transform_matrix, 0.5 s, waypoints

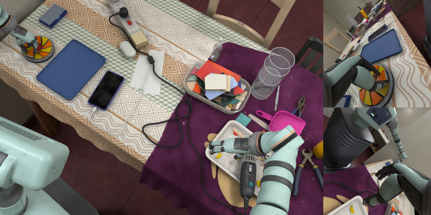R 550 -275 171, 1 12 -99, -45 89 11, 61, tips 12 3 105, 18 76 105, 3 76 105. L 467 510 28, -10 -5 -99, -56 83 1, 8, tips 13 -24 105, 13 -53 106, 5 -37 57. Base. Camera 134 -292 1155, 38 23 -90, 63 -77 7
right matrix: -0.893 -0.451 0.009 0.550 -0.446 0.886 0.124 -0.275 -0.064 0.107 -0.992 0.171; gripper: 0.061; thumb: 0.012 0.003 0.105; index: 0.018 0.076 0.105; middle: 0.003 0.076 0.105
left matrix: -0.822 -0.562 -0.095 0.467 -0.559 0.827 -0.053 0.510 0.108 0.010 -0.994 0.028; gripper: 0.008; thumb: 0.013 -0.024 0.105; index: 0.013 -0.053 0.106; middle: 0.005 -0.037 0.057
base: 0.000 0.000 0.000

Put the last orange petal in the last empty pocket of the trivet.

right matrix: -0.893 -0.450 0.008 0.550 -0.446 0.886 0.126 -0.275 -0.064 0.108 -0.992 0.171; thumb: 0.012 0.002 0.105; index: 0.018 0.077 0.105; middle: 0.004 0.076 0.105
left gripper: 0.013; thumb: 0.013 -0.021 0.105; index: 0.013 -0.057 0.106; middle: 0.005 -0.036 0.059
